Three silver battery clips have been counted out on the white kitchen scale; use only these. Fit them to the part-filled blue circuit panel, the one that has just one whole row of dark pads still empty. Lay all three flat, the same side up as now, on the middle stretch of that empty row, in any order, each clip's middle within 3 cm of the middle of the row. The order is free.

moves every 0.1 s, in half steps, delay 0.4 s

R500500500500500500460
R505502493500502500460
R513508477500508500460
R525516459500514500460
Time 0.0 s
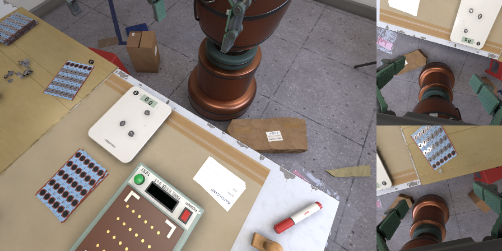C565 R409574375500600500417500556138e402522460 L500558324500600500417500556138e588509319

R536524438500518500460
R544530421500522500460
R552536406500522500460
R557540394500524500460 L502498500
R562542391500524500460e532506389
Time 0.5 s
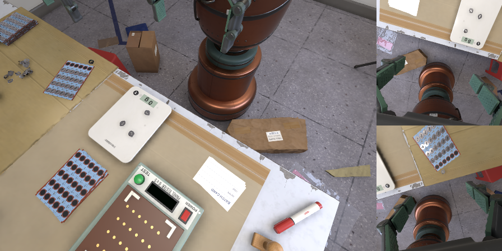C565 R412576371500600500420500560111e402522458 L500558324500600500417500556138e588509319

R562544391498524502460e538510392
R562544391498524502460e543514393
R560544391498524502467e547522395
R560546391498524500500e553524396 L500500502
R560548391498524502500
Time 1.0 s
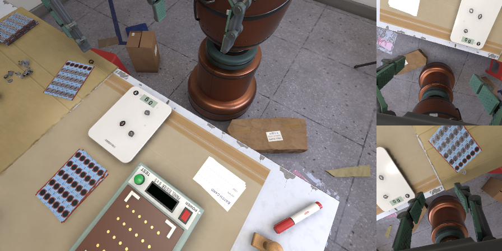C565 R421583354501600501430500571070e406525438 L500558324500600500417500556138e588509319

R560550392498524502500
R559554394496524501500
R557558396496524501500
R552560406496522500500
R544558419498522500500
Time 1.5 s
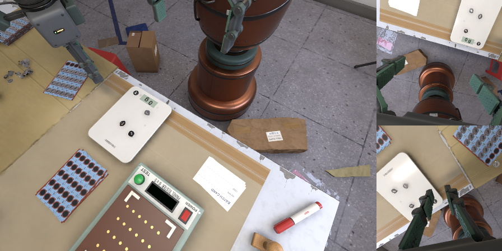C565 R435593329500600502444499583029e416529416 L500559324500600500417500556138e588509319

R531552441498522502500
R519544462498520502500
R508532481498514502500
R503518492
hold
